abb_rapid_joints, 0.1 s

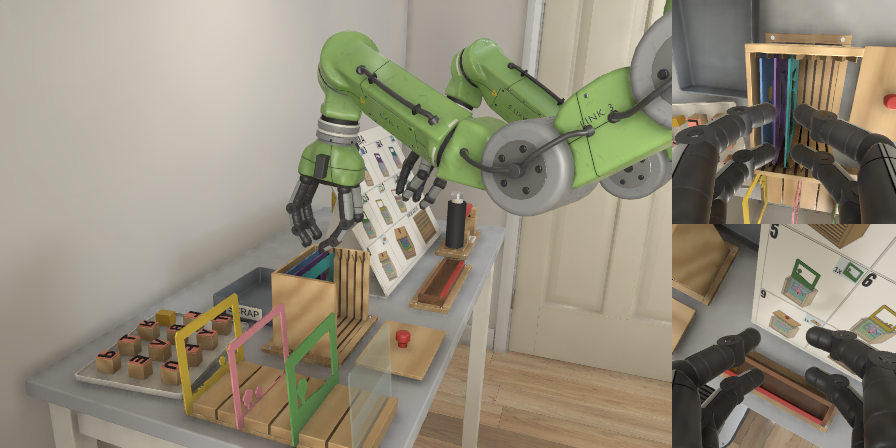R joints 18 -19 31 112 68 -133 99, 450 -236 180, 37 21 -91, 49 -87 0, 34, tips 18 -25 147, 18 25 147, -18 25 147, -18 -25 147. L joints -25 3 40 72 127 133 154, 524 12 161, 16 0 -99, -99 -1 -16, 12, tips 19 14 146, 18 -14 146, -18 -14 147, -18 14 147. Torso joints 801. Base. Camera 189 748 427, 37 -88 -29, -92 -39 1
T_ROB_R: MoveAbsJ [18.2,-19.0,30.8,111.5,67.8,-132.7,99.2], vmax, fine, tool0;
T_ROB_R: g_MoveTo 33.9;
T_ROB_R: Set_thumb [18.4,-25.0,146.7];
T_ROB_R: Set_index [18.4,25.0,146.7];
T_ROB_R: Set_middle [-18.4,25.0,146.7];
T_ROB_R: Set_ring [-18.4,-24.9,146.7];
T_ROB_L: MoveAbsJ [-24.7,2.6,39.6,71.8,126.8,133.4,154.4], vmax, fine, tool0;
T_ROB_L: g_MoveTo 12.5;
T_ROB_L: Set_thumb [18.5,14.5,146.2];
T_ROB_L: Set_index [18.4,-14.0,146.5];
T_ROB_L: Set_middle [-18.4,-14.2,146.6];
T_ROB_L: Set_ring [-18.4,13.9,146.6];
Set_torso [801.1];
Set_base [0.0,0.0,0.0];

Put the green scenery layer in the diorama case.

T_ROB_R: MoveAbsJ [18.1,-19.0,30.8,111.5,67.7,-132.7,99.2], vmax, fine, tool0;
T_ROB_R: g_MoveTo 34.4;
T_ROB_R: Set_thumb [18.4,-25.4,146.3];
T_ROB_R: Set_index [18.4,25.3,146.8];
T_ROB_R: Set_middle [-18.4,25.3,146.8];
T_ROB_R: Set_ring [-18.4,-25.3,146.8];
T_ROB_L: MoveAbsJ [-22.4,-9.5,41.9,86.2,127.4,128.1,154.4], vmax, fine, tool0;
T_ROB_L: g_MoveTo 12.6;
T_ROB_L: Set_thumb [18.5,14.6,146.2];
T_ROB_L: Set_index [18.4,-14.3,146.6];
T_ROB_L: Set_middle [-18.4,-13.7,146.9];
T_ROB_L: Set_ring [-18.4,13.8,146.6];
Set_base [0.2,-0.1,0.0];
